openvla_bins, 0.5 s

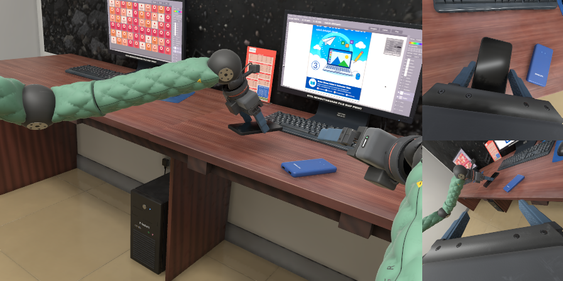R 242 17 680, -22 -8 97, 88 42 23, 110. L 128 -49 1149, 45 67 59, 50 35 -79, 72. Camera 441, 8 -93 -36

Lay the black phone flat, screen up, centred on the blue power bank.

128 128 127 128 128 128 255 199 159 79 126 147 135 139
